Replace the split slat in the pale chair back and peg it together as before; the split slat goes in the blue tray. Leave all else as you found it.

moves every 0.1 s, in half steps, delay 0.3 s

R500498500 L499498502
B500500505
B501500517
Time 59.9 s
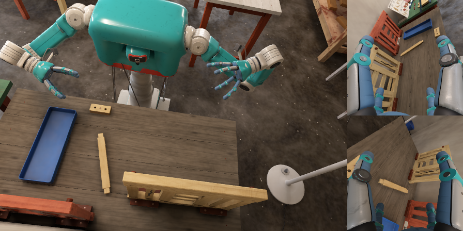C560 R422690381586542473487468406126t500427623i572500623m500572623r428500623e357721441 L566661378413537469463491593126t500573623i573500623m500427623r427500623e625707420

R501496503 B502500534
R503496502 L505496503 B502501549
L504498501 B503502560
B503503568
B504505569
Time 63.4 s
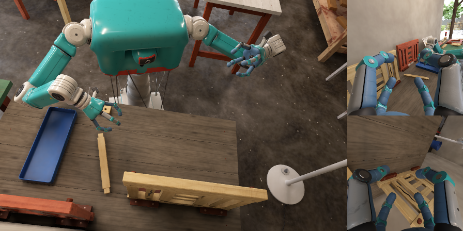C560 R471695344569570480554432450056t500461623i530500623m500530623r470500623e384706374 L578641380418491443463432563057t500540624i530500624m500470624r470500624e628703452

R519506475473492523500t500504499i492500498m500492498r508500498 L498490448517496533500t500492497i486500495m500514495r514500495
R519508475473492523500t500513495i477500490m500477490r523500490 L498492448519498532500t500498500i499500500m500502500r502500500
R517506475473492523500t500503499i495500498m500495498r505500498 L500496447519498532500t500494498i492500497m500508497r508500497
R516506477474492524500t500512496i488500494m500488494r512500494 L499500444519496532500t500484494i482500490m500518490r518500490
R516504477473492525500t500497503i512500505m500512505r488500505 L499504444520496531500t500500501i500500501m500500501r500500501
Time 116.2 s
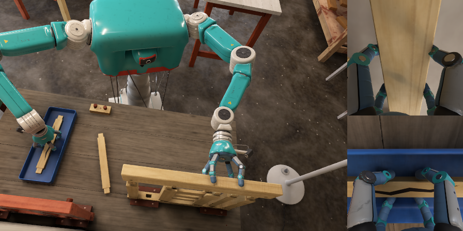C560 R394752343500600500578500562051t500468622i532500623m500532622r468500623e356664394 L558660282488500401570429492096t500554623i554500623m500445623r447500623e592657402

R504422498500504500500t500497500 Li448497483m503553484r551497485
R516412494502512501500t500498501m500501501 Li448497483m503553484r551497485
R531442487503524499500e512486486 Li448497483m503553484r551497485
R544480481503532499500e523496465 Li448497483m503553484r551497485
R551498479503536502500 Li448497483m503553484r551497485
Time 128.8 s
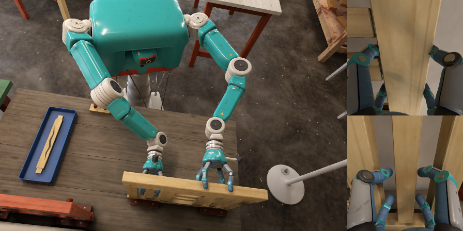C560 R507723286488500401430571508061t500463623i537500623m500537623r463500623e462682369 L558679282489501401571430491096t500554623i554500623m500446623r446500624e594672401

R501496506 L499498502498500499500t501475498i459498491m504542491r538497494
R502496523 Lt500491500i485498500m502515500r513498500
R503496545 L498498506500500500500t500501500i501500500m500499500r499500500
R504496565501500498500 L500498524t500502500i502500500m500498500r498500500
R508496575502500494500t500504500i495500500m500496500r504500500 L502498547t500503500i503500500m500497500r498500500
R502494569507504486500t500512500i488500500m500488500r512500500 L506500569502498501500t500503500i503500500m500497500r497500500
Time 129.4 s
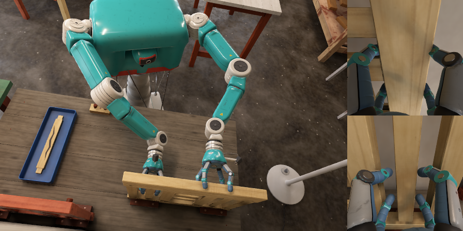C560 R508723289488500401430571508061t500463623i537500623m500537623r463500623e462679368 L558679282489500401571430492098t500556623i555500623m500445623r445500624e594673401

R498492554513508477500t500512500i488500500 L504500580503496502500t500492501i491500501m500509501r508500501
R493492539516508472500t500508500i495500500 L490500580509490504500t500475499i468500498m500532498r531500498
R491492528517508471500t500505498i492500497m500493498r507500498e482476491 L474504574516482508500t500462493i450500488m500549488r549500488e513464516
R490490522517508468500t500503500i496500500m500497500r503500500e478476490 L465512563523478508500t500505499i502500499m500497499r496500499
R490490522517508468500t500504498i494500498m500495498r505500498 L468522551528478509500t500510501i511500501m500488501r488500501
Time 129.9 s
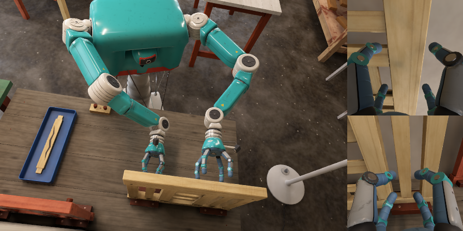C560 R509723305486508401440578515040t500474623i527500623m500528623r472500623e460672367 L558680297491502400572431492095t500554624i553500624m500446624r446500624e606670409

R490490522518508469500t500509497i487500495m500487495r513500495 L470534540532482507500t500505502i510500504m500491504r490500503
R489490524520508470500t500501500i498500500m500498500r502500500 L474542535533484505500t500497500i489500501m500511501r511500500
R489488524517510471500t500505499i492500498m500493498r507500498 L475546534534486506500t500491500i488500500m500512500r512500500
R486486524517510471500t500495502i507500503m500506503r494500503 L477548535533488508500t500488500i488500500m500512500r512500500
R483488525519508472500 L477548535533490508500t500488500i494500500m500506500r505500500
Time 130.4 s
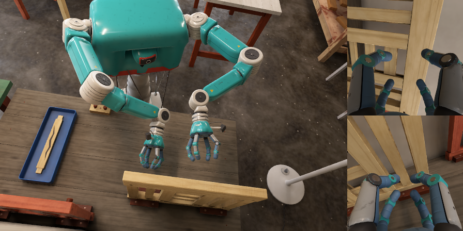C560 R506721311484528405466588532022t500482621i516500620m500517620r483500620e453667364 L551687311508526404578438489066t500541623i537500623m500462623r462500623e602663407

R482488524520508470500t500495502 L475548534536490507500t500488500i496500500m500505500r505500500
R480488523520510470500 L475548534536490507500t500490497i485500494m500515494r515500495
R478488522519510472500 L475548534534490506500t500479490i469500482m500531482r532500483
R474488521519510472500 L474548535533490508500t500496499i496500499m500505499r504500499
R469488520519510472500 L474546535535490509500t500505503i512500505m500488505r489500505e475504483
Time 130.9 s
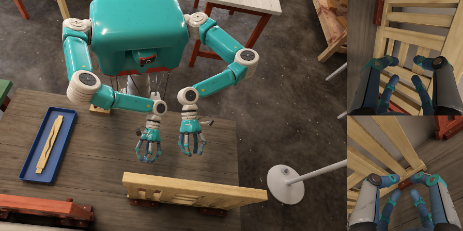C560 R502719318487549413494587549031t500478623i522500623m500522623r478500622e442664360 L544702321514556419583449479036t500525623i523500623m500476623r475500623e596662403

R465492520519510472500 L471544536535490509500m500485507r485500507
R462494518521510473500 L470540538535492509500
R454496515522510471500e426498496 L469540539534492511500
R448500513522510471500e419500499 L467538538534490511500
R441506513521510473500e413506504 L463534540534490511500
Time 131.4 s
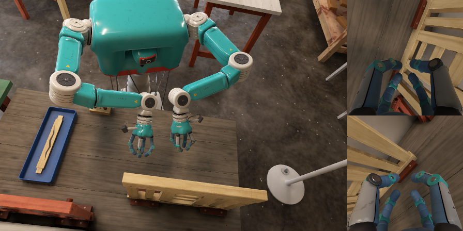C560 R494718324495565424521575563032t500477623i523500623m500522623r478500623e426663358 L536715331515580442589463472029t500522623i520500622m500480622r480500623e589665399

R433512510521510473500 L463534540535490512500
R426518510519512475500 L462528539533490512500
R423522511517510478500 L460524538533490512500
R436520510514508483500 L460522538531490511500
R452514507511506488500 L462520535528490512500
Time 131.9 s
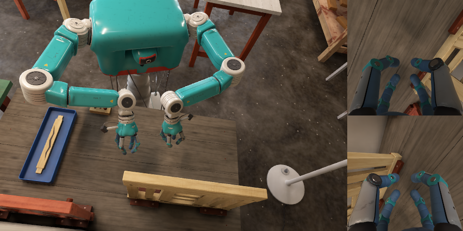C560 R479720327508578438545552572032t500477623i523500623m500522623r478500623e401665360 L527726342509596472594483471032t500523623i522500623m500478623r478500623e582670396

R476506503 L471514529522492510500
L481506521516494506500
L491500511508498503500
hold
L499498502
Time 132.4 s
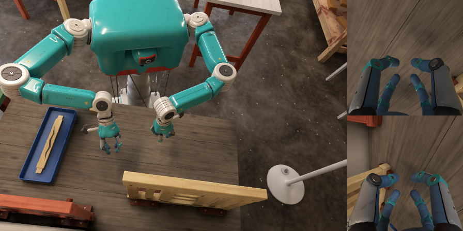C560 R467725329514582445554540574032t500477623i523500623m500522623r478500623e389667365 L517732351501600498597499477032t500523623i522500623m500478623r478500623e576675394

hold
hold
B499500498
B496500490
B492500477
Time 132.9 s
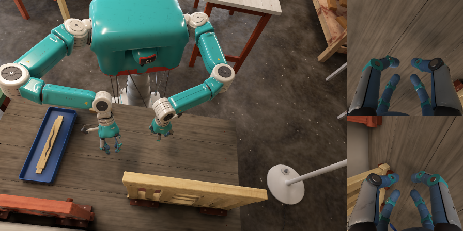C560 R467725329514582445554540574032t500477623i523500623m500522623r478500623e389667365 L517732352500600500597500477032t500523623i522500623m500478623r478500623e576676394

R497496505 B487500464
L496496502 B482499453
R498496503 B478498442
B475497430
L499496502 B473496418
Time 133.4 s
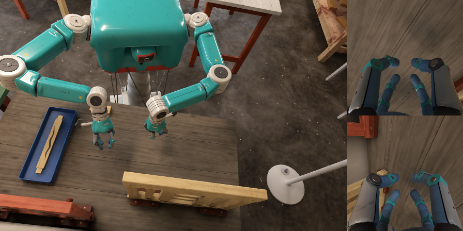C560 R455725336509582444560540569032t500477623i523500623m500522623r478500623e381667379 L507732355500600500595500469032t500523623i522500623m500478623r478500623e570676392

R499498502 B471495406
L497498501 B470494397
R497498501 L497498501 B470492396
B471490399
B472488402
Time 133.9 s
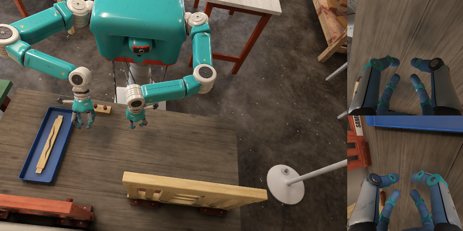C560 R428725361497582443574540554032t500477623i523500623m500522623r478500623e364667419 L482732368500600500586500449032t500523623i522500623m500478623r478500623e551676390

B474485409
B477483416
B481481425
B487479437
L501498498 B492477448
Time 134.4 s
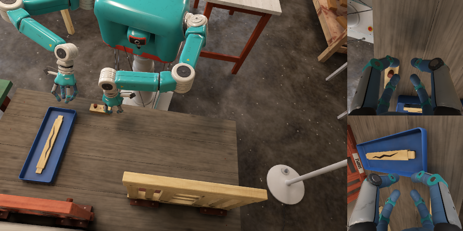C560 R404725391483582446585540535032t500477623i523500623m500522623r478500623e357667463 L459732385500600500571500430032t500523623i522500623m500478623r478500623e531676389

R499500497
R503498499 L503498499
hold
R504498498
L505496503
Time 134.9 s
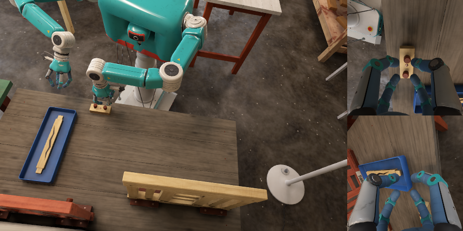C560 R395725406477582448588540524032t500477623i523500623m500522623r478500623e356667483 L448732393500600500562500422032t500523623i522500623m500478623r478500623e521676389

hold
hold
R500498500
hold
hold
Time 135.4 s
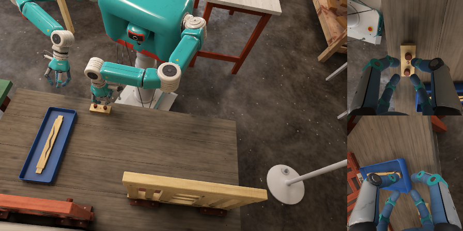C560 R395725406477582448588540524032t500477623i523500623m500522623r478500623e356667483 L448732393500600500562500421032t500523623i522500623m500478623r478500623e521676389

L499516497 B500500500
L498536492
L498544499500500500500
R504498498 L501546491500498500500
R503500495 L503540492
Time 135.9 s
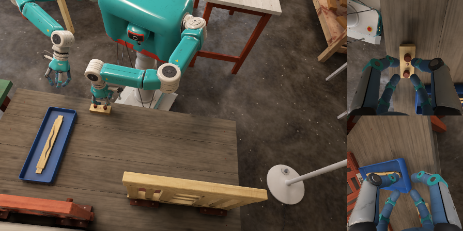C560 R394725408476582449589540523032t500477623i523500623m500522623r478500623e357667485 L448736394500600500561500421032t500523623i522500623m500478623r478500623e520678389

L502522501t500496500i497500500m500504500r504500500
R499494504 L499510504i496500500m500505500r505500500
R498498503 L497508501t500495500m500505500r505500500
Lt500495500i496500500m500505500r505500500
Lt500495500i496500500m500505500r505500500
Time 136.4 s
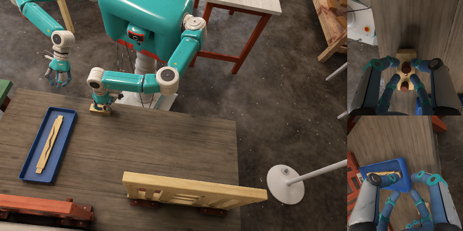C560 R395725406477582448588540524032t500477623i523500623m500522623r478500623e357667482 L448745391500600500562500422027t500520623i520500623m500480623r480500623e520683390

R501496503 Lt500495500i496500500m500505500r505500500
Lt500495500i496500500m500506500r505500500
Lt500501500i495500500m500501500r506500500
Lt500497499i496500499m500505498r504500498
L501496503t500491495i488500494m500514492r512500493
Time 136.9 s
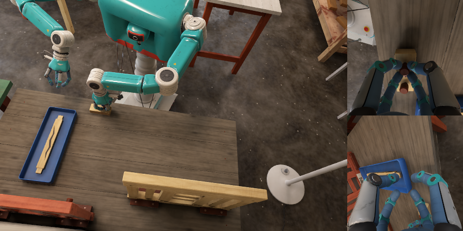C560 R395725406477582448588540524032t500477623i523500623m500522623r478500623e356667483 L448746391500600500562500422015t500514624i516500623m500485624r486500624e520684390

L501480503t500485492i480500488m500522487r520500487
L502458501t500484491i478500486m500524485r522500486
L503440499i478500486
R504496501 L508434496497502501500t500485491m500522486
R518500495506496499500 L526444479488506504500
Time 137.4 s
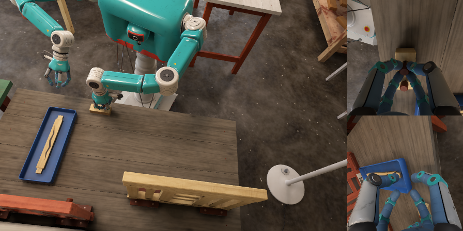C560 R395725406477582448588540524032t500477623i523500623m500522623r478500623e356667483 L448742391500600500563500422012t500513623i514500623m500487623r489500623e520682389

R534502489514492497500 L544458462479512505500e555464479
R553504482523488494500 L557474451474514507500
R566508477529486493500 L559482448471516507500
R574510475532484492500 L562488447471516507500
R578510473532484492500 L562488447471516507500
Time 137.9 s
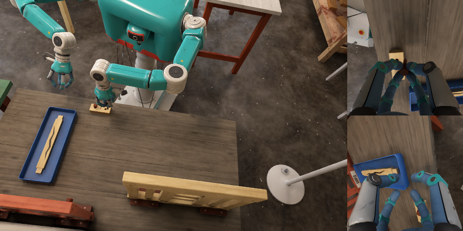C560 R401726404481588456588535532032t500477623i523500623m500522623r478500623e360667476 L456729383496599487557491418012t500512623i514500623m500487623r489500623e530673385

R576510474532484492500 L561488449471516507500
R576510474532484492500 L561488449470516509500
R577510475532484492500 L558488450471514507500
R572510476529486493500 L552490455474512507500
R553508482522488493500 L539492466481510507500
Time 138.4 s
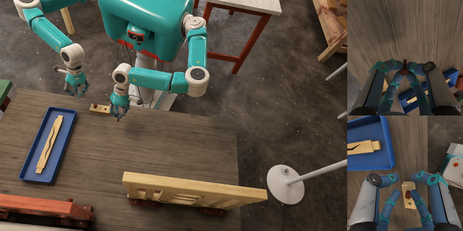C560 R422730397494598482583515553032t500477623i523500623m500522623r478500623e376669458 L472727368484591461546472416012t500512623i514500623m500487623r489500623e552670382

R537504488515492496500 L529494478488508504500
R519500496507496497500 L514494490493504500500
hold
R499496502500500500500
hold
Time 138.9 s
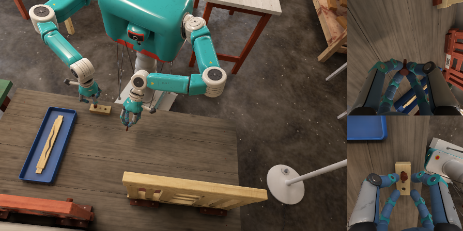C560 R435732393500600500578500562032t500477623i523500623m500522623r478500623e390673448 L481725359477583449540460418012t500512623i514500623m500487623r489500623e565669383

hold
R506514499
R509532497
R511542498 L502498501
R508540498
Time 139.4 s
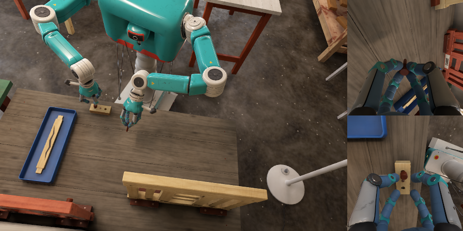C560 R436733392500600500578500562032t500477623i523500623m500522623r478500623e390673448 L481725359477583448540460418012t500512623i514500623m500487623r489500623e565669383

R504532501
R502522501t500504500i497500500m500497500r503500500
R499512502t500505500i496500500m500496500r504500500
Rt500505500i496500500m500496500
R502500501t500505500i496500500m500496500r504500500 Li478500485m501522486r520500487
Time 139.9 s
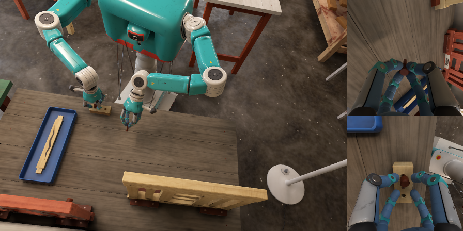C560 R437743392500600500578500562030t500478623i522500623m500522623r478500623e392679447 L481725359477583448540460418012t500512623i514500623m500487623r489500623e565669383

Rt500505500i496500500m500496500r504500500 Lm501522486
Rt500505500i496500500m500496500r504500500 Lm501522486
R501498503t500500499i495500500m500496500r504500500 Lm501522486
Rt500499499i495500500m500496500r504500500 Lm501522486
Ri500500499m500495500r504500500 Lm501522486
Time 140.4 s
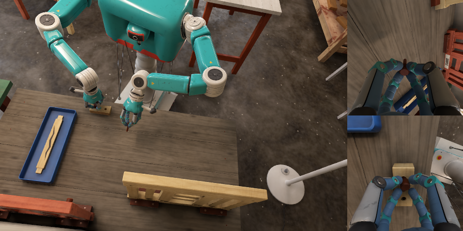C560 R437744392500600500578500562018t500485624i516500623m500516623r484500623e392680447 L481725359477583448540460418012t500512623i514500622m500487623r489500623e565669383

R502494501i501500500m500495500r500500501 Lm502522486
R502480501t500504498i493500497m500496497r505500497e497484501 Lm502522486
R500460500t500510496i484500493m500489493r513500493e494472501 Lm502522486e501494503
R499442502t500512494i482500491m500486491r516500490 Lm502522486
R499432502r515500492 Li478501486m502522486
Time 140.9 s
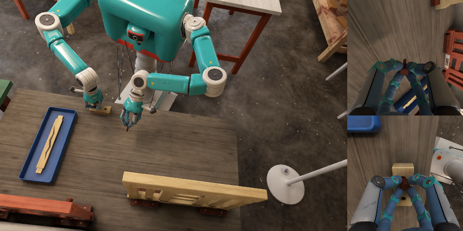C560 R437743392500600500578500562015t500483623i515500623m500512624r486500623e392679447 L481725359477583448540460418012t500512623i514500622m500487623r489500623e565670383

R500442500m500487493 Lm502522486r520501487
R500456500 Li478501486m502522486r520501487
R500476500r514499492 Li478501486m502522486r520501487
R501490503 Li478501486m502522486r520501487
Li478501486m502522486r520501487
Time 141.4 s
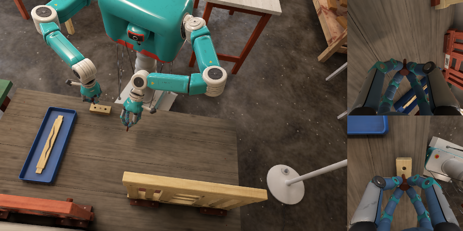C560 R437729392500600500578500562013t500485623i513500623m500511622r488500622e391671447 L481725359477583448540460418012t500512623i514500622m500487623r489500623e565669383

Li478501486m502522486r520501487
Li478501486m502522486r520501487
Li478501486m502522486r520501487 B502500506
Li478501486m502522486r520501487 B507500517
Ri484499491m500488493r514499492 Li478501486m502522486r520501487 B512500533
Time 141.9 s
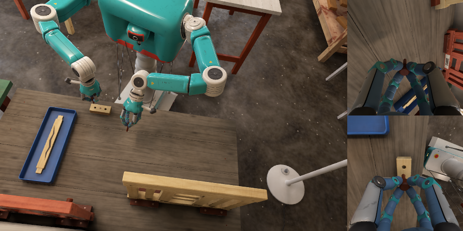C560 R437728392500600500578500562013t500485623i514500623m500511622r488500622e391671447 L481725359477583448540460418012t500512623i514500622m500487623r489500623e565669383

R504498498i484499491r514499492 L503498499i478501486m502522486r520501487 B516501547
Ri483499491r514498492 Li478501486m502522486r520501487 B519503556
Ri484499491r514498492 L503498499i478501486m502522486r520501487 B523506560
Ri484498491m500488494r514498492 Li478501486m502522486r520501487 B526508560
Ri483498491r514498492 Li478501486m502522486r520501487 B528510555
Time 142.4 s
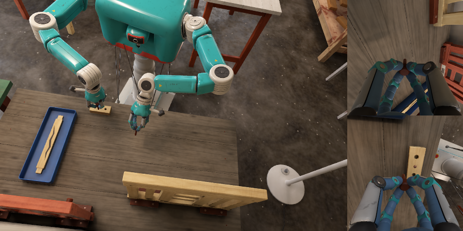C560 R449728379500600500569500572013t500485623i513500623m500511622r488500622e396671428 L496725353484583446551460424012t500512623i514500622m500487623r489500623e576669388

Ri483498491r514498492 Li478501486m502522486r520501487 B529513553
R500498500i483498491r514498493 Li478501486m502522486r520501487 B529515553
Ri483498491r514498493 Li478501486m502522486r520501487 B528517551
Ri483498491r514498493 Lt501485491i478501486m502522486r520501487 B527520548
Ri483498491r514498492 L500498500t501485491i478501486m502522486r520501487 B525522541
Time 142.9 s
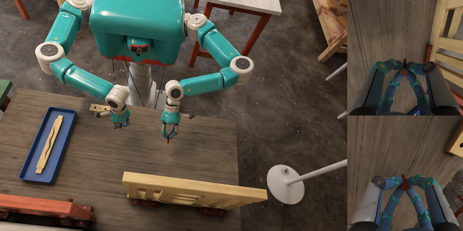C560 R479728357500600500545500589013t500485623i513500623m500511622r488500622e414671388 L532725346501583444571460442012t500512623i514500622m500487623r489500623e598669402

Ri483498491r514498492 Lt501485491i478501486m503522486r520501487 B522524533
Ri483498491r514498492 Lt501485491i478501486m503522486r520501487 B518526523
R498496503t500511494i483498491r514497492 Lt501485491i478501486m503522486r520501487 B515528511
Ri483497491r514497492 Lt501485491i478501486m503522486r520501487 B512529499
Ri483497491r514497492 L497496501t501485491i478501486m503522486r520501487 B508530488
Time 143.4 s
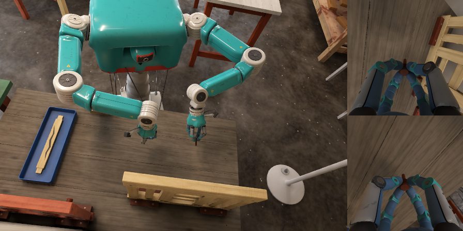C560 R506728345500600500524500597013t500485623i513500623m500511622r488500622e435671361 L560725346513583445582460459012t500512623i514500622m500487623r489500623e612669416

Ri483497491r514497493 Lt501485491i478501486m503522486r520501487
R496496502i483497491r514497493 Lt501485491i478501486m503522486r520501487
Ri483497491m499489494r514497492 Lt501485491i478501486m503522486r520501487
Ri483497491r514497492 Lt501485491i478501486m503522486r520501487
Ri483497491r514497492 L499498502t501485491i478501486m503522486r520501487
